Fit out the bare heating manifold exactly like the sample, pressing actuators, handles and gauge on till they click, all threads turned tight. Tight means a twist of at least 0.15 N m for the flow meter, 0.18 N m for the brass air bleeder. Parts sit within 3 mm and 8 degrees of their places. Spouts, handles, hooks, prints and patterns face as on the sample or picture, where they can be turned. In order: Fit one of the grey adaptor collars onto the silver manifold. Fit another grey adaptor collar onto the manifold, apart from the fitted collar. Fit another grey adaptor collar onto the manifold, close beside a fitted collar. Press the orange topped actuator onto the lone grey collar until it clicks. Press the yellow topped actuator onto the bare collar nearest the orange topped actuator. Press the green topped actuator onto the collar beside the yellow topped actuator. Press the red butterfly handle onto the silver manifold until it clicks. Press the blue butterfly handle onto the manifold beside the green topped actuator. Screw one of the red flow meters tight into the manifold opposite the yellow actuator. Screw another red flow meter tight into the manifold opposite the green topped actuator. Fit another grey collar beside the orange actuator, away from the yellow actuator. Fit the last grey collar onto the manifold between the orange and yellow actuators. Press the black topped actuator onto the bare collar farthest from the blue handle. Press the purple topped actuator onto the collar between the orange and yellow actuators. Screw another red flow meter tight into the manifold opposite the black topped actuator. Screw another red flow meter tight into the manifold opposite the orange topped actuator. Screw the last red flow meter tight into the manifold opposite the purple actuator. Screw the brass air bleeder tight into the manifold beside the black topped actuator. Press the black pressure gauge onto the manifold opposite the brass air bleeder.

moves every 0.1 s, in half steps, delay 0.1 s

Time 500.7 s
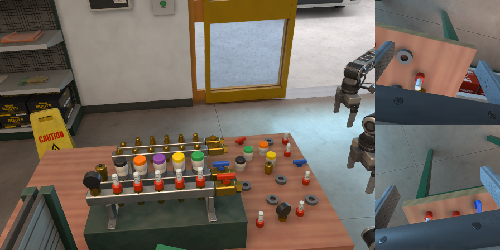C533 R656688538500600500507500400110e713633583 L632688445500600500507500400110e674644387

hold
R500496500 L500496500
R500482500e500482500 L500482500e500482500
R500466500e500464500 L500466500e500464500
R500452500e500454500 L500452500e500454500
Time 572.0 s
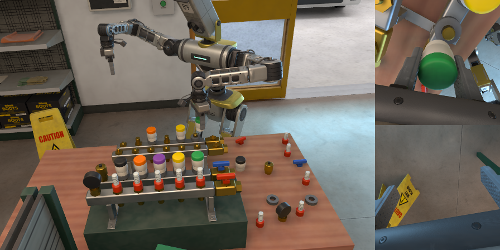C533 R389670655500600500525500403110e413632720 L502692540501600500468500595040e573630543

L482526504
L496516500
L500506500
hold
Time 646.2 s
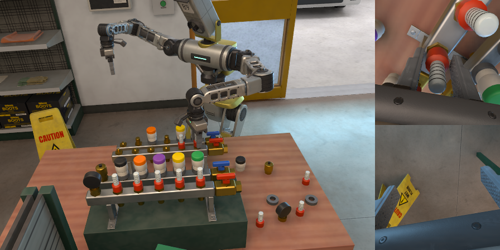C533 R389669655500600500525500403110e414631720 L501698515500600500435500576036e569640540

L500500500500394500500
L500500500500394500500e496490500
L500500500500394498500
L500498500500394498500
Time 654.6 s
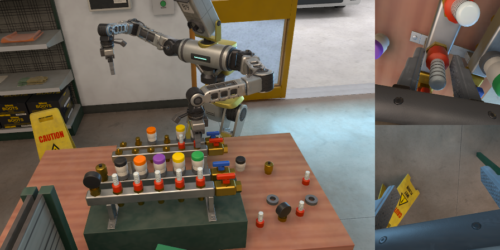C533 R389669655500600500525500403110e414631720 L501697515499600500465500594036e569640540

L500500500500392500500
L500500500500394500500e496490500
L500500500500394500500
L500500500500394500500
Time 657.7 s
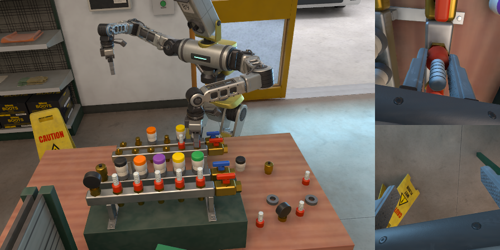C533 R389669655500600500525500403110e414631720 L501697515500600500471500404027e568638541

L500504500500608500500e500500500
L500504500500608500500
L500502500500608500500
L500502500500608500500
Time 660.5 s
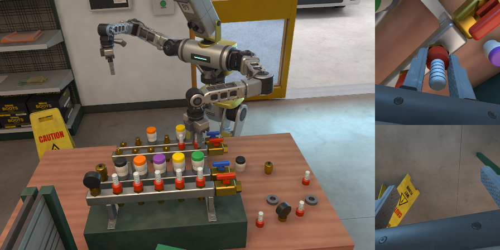C533 R389669654500600500525500403110e414631720 L501698515500600500548500412027e569643540

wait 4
L500494500
L500492500
hold
hold
L500492500500500500510
L500492500500500500509
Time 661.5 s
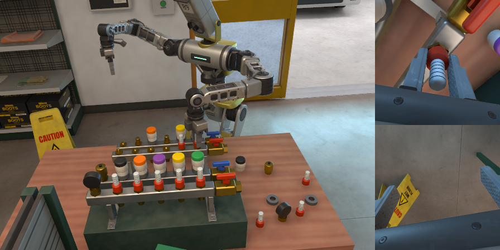C533 R389669654500600500525500403110e414631720 L501698515500600500545500410027e569643540

hold
hold
L500504500502476500500
L500502502502432500500
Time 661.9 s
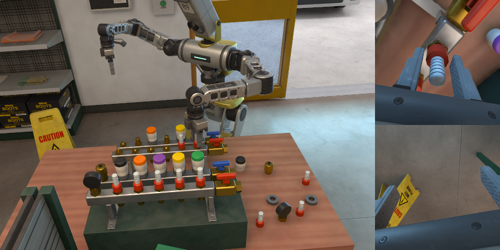C533 R389669655500600500525500403110e414631720 L501697515500600500546500411036e568643540

L500502502500402500500
L500502500500392500500
L500502500500388500500e498490500
L500500500500388500500
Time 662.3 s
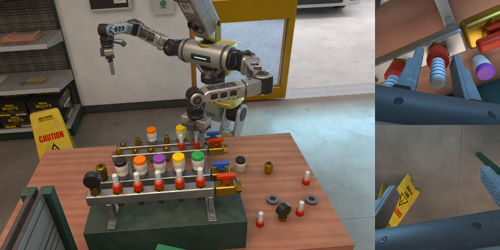C533 R389669655500600500525500403110e414631720 L501697515500600500596500474036e568642540

L500500502500388500500
L500502500500388500500
L500502498500390500500
L500500500500390500500
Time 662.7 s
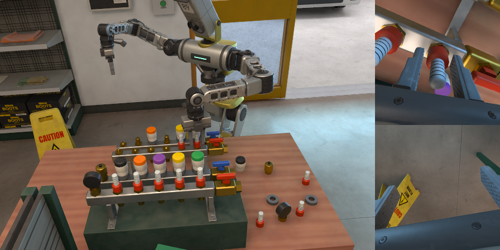C533 R389669655500600500525500403110e414631720 L501697515500600500590500544036e568642540

L500500500500388500500
L500500500500388500500e502492502
L500502500500388500500
L500500500500390500500
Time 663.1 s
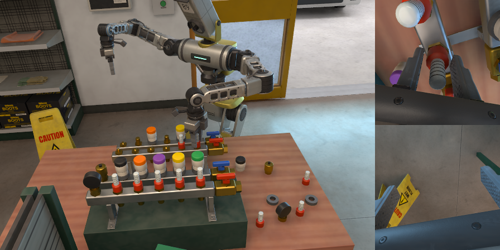C533 R389669655500600500525500403110e414632720 L501697515500600500528500596036e568641540

L500502500500390500500
L500500500500388500500
L500500500500388500500
L500500500500388500500e500488502
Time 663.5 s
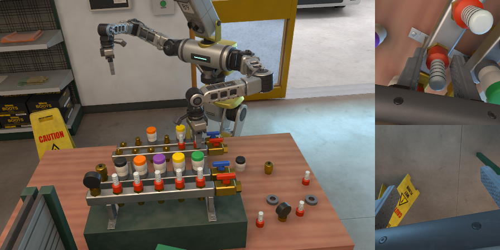C533 R389669655500600500525500403110e414631720 L501697515500600500440500580036e568641540

L500502500500390500500
L500500500500390500500
L502502500500388500500
L502500500500388500500
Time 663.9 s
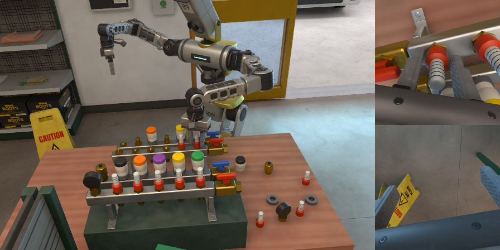C533 R389669655500600500525500403110e414631720 L501698515500600500402500521036e568639540

L500500500500388500500
L500500500500388500500
L500500500500414500500
L500500500500458500500
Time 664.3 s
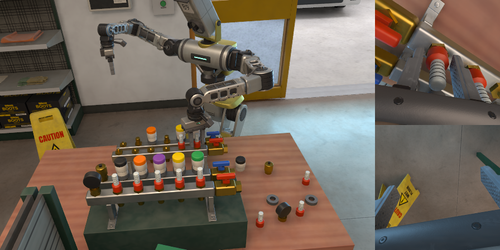C533 R389669655500600500525500403110e414631720 L501698515500600500418500443036e568639540

hold
hold
L500500500500500500463
hold
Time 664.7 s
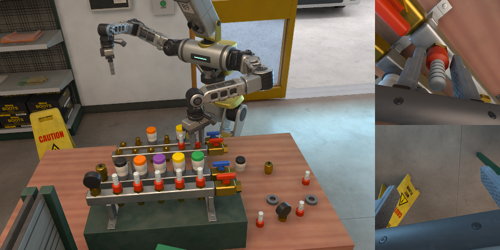C533 R389669655500600500525500403110e414631720 L501698515500600500424500435034e568639540

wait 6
L500504500
hold
hold
L500504500500546500500e498496500
L500504500500592500500
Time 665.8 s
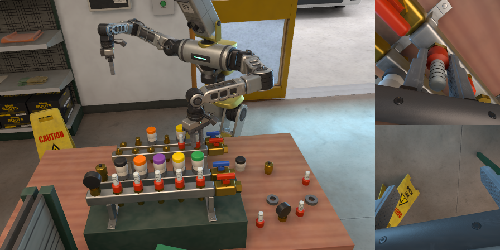C533 R389669655500600500525500403110e414632720 L501698515500600500417500445027e568638541

L500504500500612500500
L500504500500614500500
L500502502500620500500
L500502502500622500500
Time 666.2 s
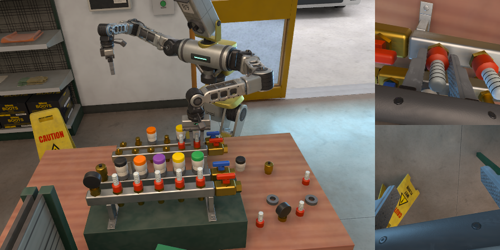C533 R389669655500600500525500403110e414632720 L501698515500600500402500520029e568640540

L500502502500620500500
L500502500500620500500e500500500
L500502502500620500500
L500502500500620500500
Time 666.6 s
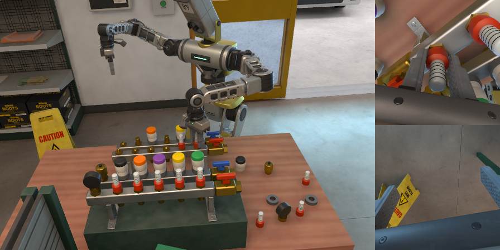C533 R389669655500600500525500403110e414631720 L501698515500600500449500586028e568640540

L500500500500618500500
L500500500500620500500
L502500500500622500500
L500500500500620500500e500500500
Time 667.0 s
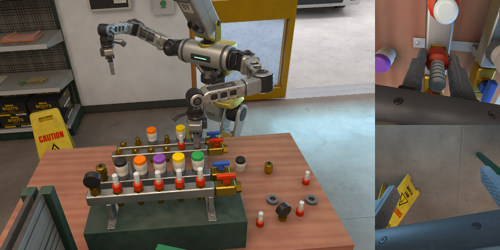C533 R389669655500600500525500403110e414632720 L501698515500600500529500596028e569642540

L500500500500618500500
L498500500500620500500
L498500502500620500500
L500498500500620500500
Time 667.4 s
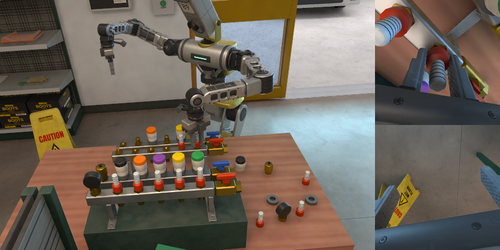C533 R389669655500600500525500403110e413631720 L501698515500600500590500544028e568642540

L500498500500620500500
L500498500500620500500e500500500
L500498500502620500500
L500498500502618500500
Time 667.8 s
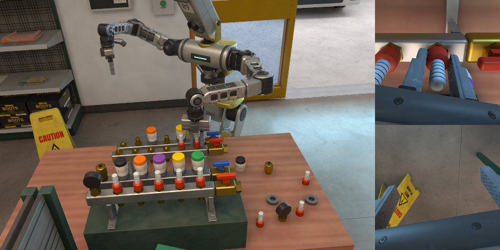C533 R389669655500600500525500403110e413631720 L501698515500600500593500464028e568643540

L500498500500620500500
L502498504500614500500
L502498504500574500500e504494502
L502498502
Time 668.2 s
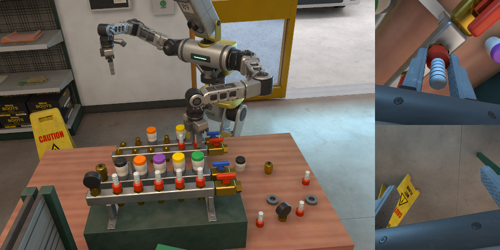C533 R389670655500600500525500403110e413632720 L501698515500600500548500412028e568643540

L502498502500510500500
hold
L502498502500506500510
hold
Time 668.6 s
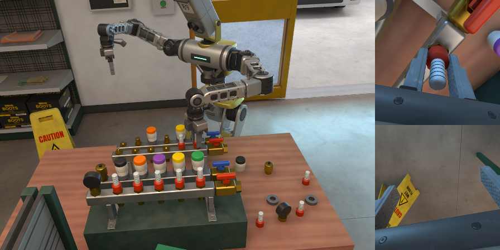C533 R389669655500600500525500403110e414632720 L501698515500600500545500411037e569643540

L500500500
hold
hold
hold
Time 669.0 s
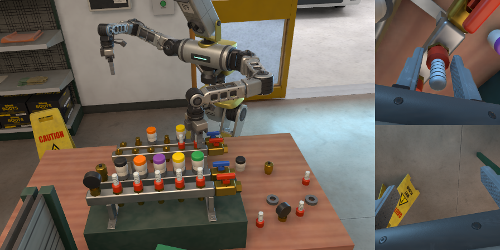C533 R389669655500600500525500403110e414632720 L501698515500600500544500410037e568643540

L500500500500454500500
L500500500500408500500
L500500500500390500500
L500500500500388500500
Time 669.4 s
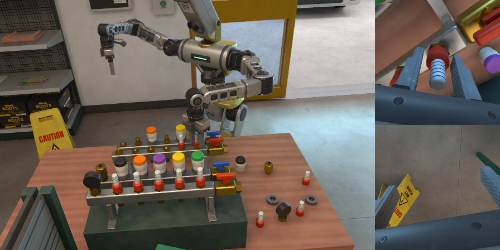C533 R389669655500600500525500403110e414632720 L501698515500600500584500445037e568643540

L500500500500388500500
L500500500500388500500e498492500
L500500500500388500500
L500496500500394500500
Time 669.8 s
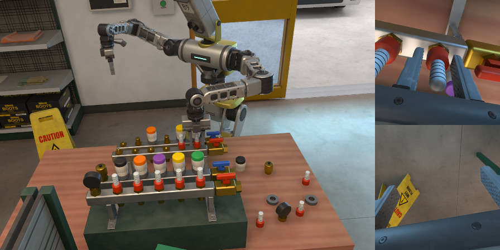C533 R389669655500600500525500403110e414631720 L501698515500600500597500525037e568642540

L500480500500434500500
L500458500500476502500
L500436502
L501422508
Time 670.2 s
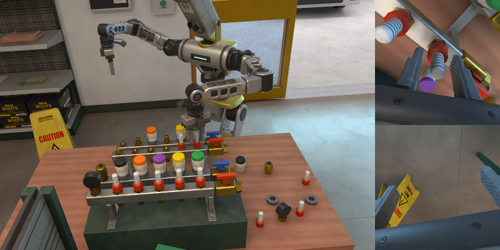C533 R389669655500600500525500403110e414632720 L501690515499600500585500553037e569639540

L497426529
L497442547
L499462544
L500478532
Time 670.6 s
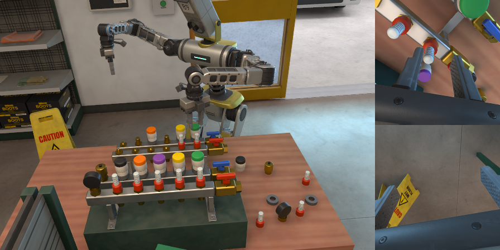C533 R389669655500600500525500403110e414632720 L500677523499600500585501552037e569634541

L498490516
hold
hold
hold
B503500502
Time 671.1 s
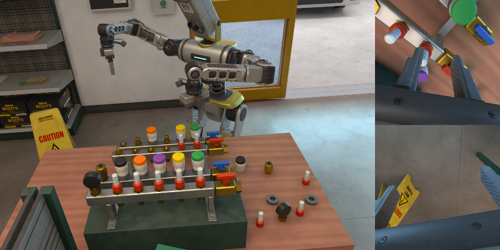C533 R389669655500600500525500403110e414632720 L500675525499600500585500552037e570633542

B514500506
B529500513
B543501520
B553501525
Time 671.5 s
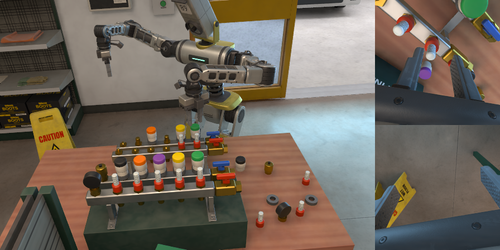C533 R383669641500600500528500404110e405632707 L499675516499600500583501555037e567633534

R500500496 L502502498 B558501526
R500500498 B557501526
B552502524
B543501520
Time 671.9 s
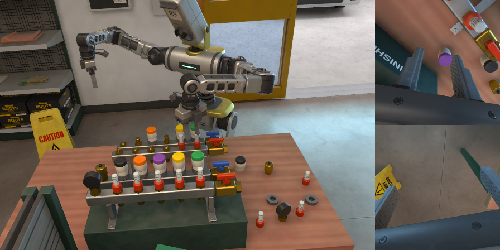C533 R371670609500600500536500407110e388631677 L496676493499600500579500562037e564633518

B530501514
R500500504 B514500507
B502500495
B498500478
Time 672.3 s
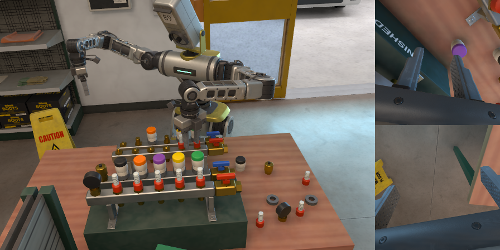C533 R368670599500600500538500407110e383631668 L495676486499600500577500563037e562633511

R500500504 L498498502 B499500459
L494500499 B500500446
R498500502 B500500440
B501500443
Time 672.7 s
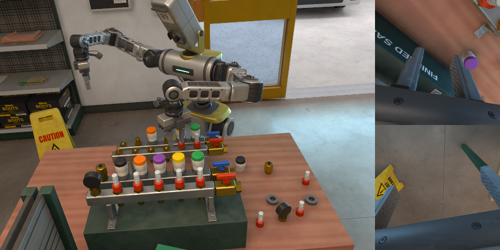C533 R367670620500600500524500403110e392632685 L476675489499600500586500551037e545633504

B501500453
B500500469
R500500498 L502502500 B500500487
R502500496 L504500500500500500500
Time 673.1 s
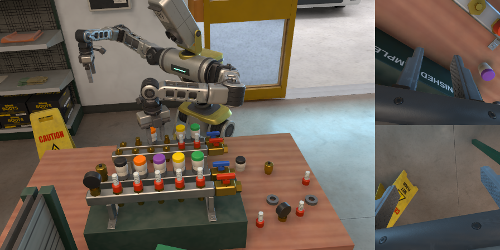C533 R367669634500600499514499401110e399632696 L462675492500600500591500542037e533633500

R500500496
hold
hold
hold
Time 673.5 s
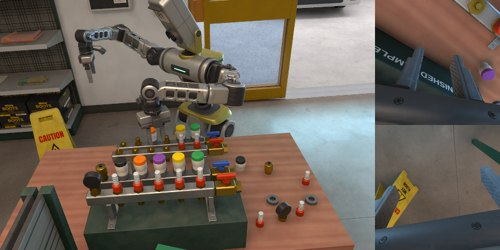C533 R367670633500600500514500401110e399632695 L463675492500600500590500543037e534633500

hold
L517496504500498500500
L537494508500496500527
L564502513500494500500
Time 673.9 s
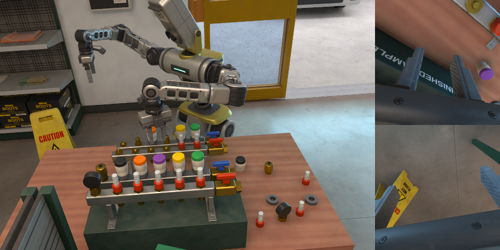C533 R367670633500600500514500401110e399632695 L467675493500600500590500544049e538633500

L586514516500494500500
L599522517500492500500
L601524516500492500500
L600528514502490500500
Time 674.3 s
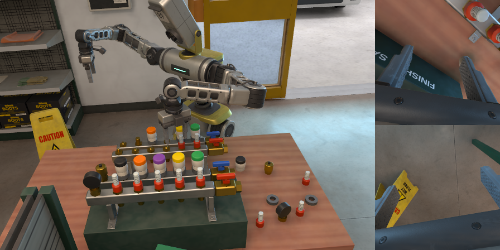C533 R367669633500600500514500401110e399632695 L487679496499600500587501549064e558638503

L602530508502490498500
L601532502500490498500
L600532496500490500500
L599532488502490500500
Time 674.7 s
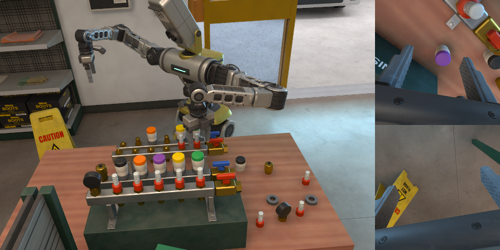C533 R367670633500600500514500401110e399632695 L509686498499600500583501555064e578645512

L599532482502490498500
L596532475500490498500
L595532467500490498500
L592532459500490500500
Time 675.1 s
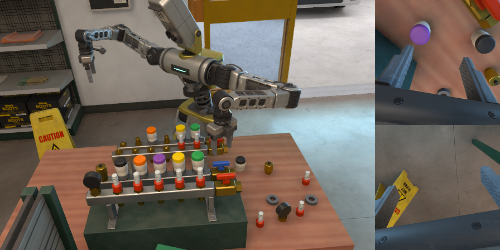C533 R367669633500600500514500401110e399632695 L530693493500600500579500561064e593650525

L589532453500488500500e533518544
L585532448500488498500e522518534
L582532442500490498500
L577534439498492500500
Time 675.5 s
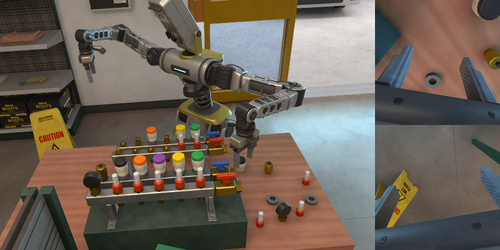C533 R367669633500600500514500401110e399631695 L548699482500600501574500568064e598653533

L575540439498490500500
L571546437500490498500
L565552438500492498500
L552556448498492500500
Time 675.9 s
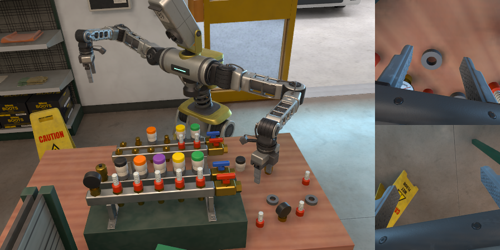C533 R367670633500600500514500401110e399632695 L564709469500600501569500572064e598652532

L538556461498492500500
L522548477
L509534489
L502516498
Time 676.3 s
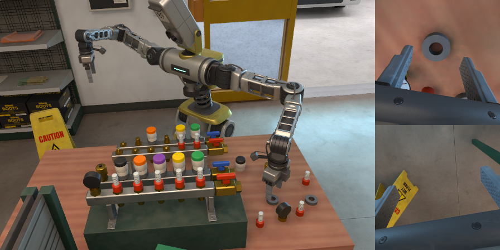C533 R367669633500600500514500401110e399632695 L570720463500600500566500575064e596652529

L498504500500498500500
hold
hold
L500514500
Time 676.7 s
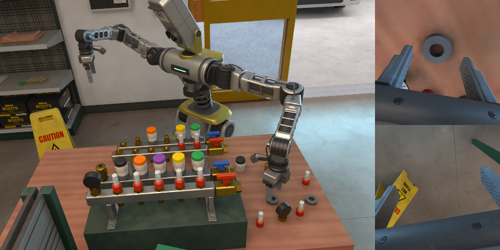C533 R367669633500600500514500401110e399632695 L570720463500600500566500575064e596652529

L500528498
L500534498
L498530498
L498520500
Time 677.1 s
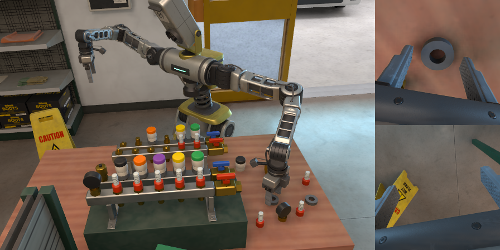C533 R367669633500600500514500401110e399632695 L570727463500600500566500575064e595652527

L500510500498500500460
L500504500498500500460
L500502500500500500460
L500502500502500500490
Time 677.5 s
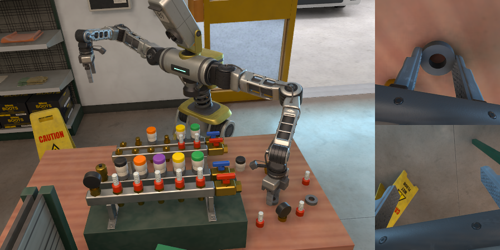C533 R367669633500600500514500401110e399632695 L570728463500600500566500575040e594652527

L500502500500500500490
L500502500500500500490
hold
hold
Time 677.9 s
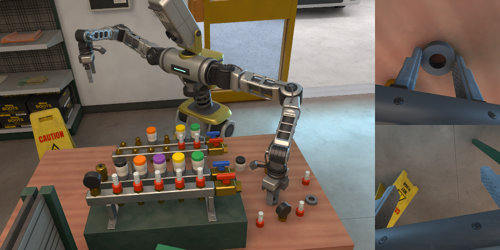C533 R367670633500600500514500401110e399632695 L570728463500600500566500575040e594651527

hold
L500482500e503506508
L498458502e510506513
L494426503500498500500e510506513
L489404505500496498500
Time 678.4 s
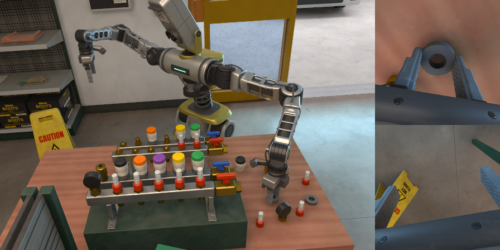C533 R367669633500600500514500401110e399632695 L570722463500600500566500575040e596653529

L479394511500496500500
L470398520500496500500
L455404525502496500500
L441414533502496500500
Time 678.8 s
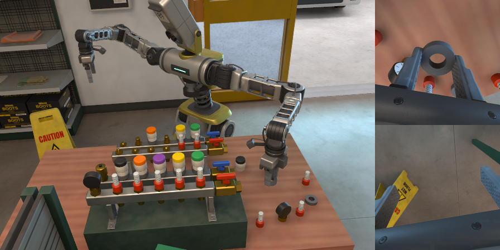C533 R367669633500600500514500401110e399632695 L564700466500600499563501578040e596652530

L428430541
L419448548500496500500
L409464551500496500500
L406478553502496500500
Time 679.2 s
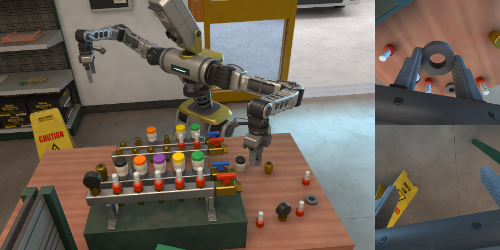C533 R367669633500600500514500401110e399632695 L548686475500600499561500579040e594650526

L404486554502496502500
L404490554500494502500
L404492556
L404490556502496500500
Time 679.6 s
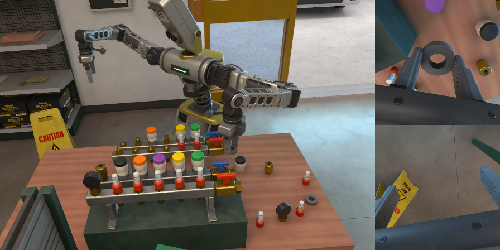C533 R367669633500600500514500401110e399632695 L527682486500600499558500581040e586648519

L404490554502494502500e443474458
L404490554500494502500e439468459
L404490556500496502500
L404490556500496500500
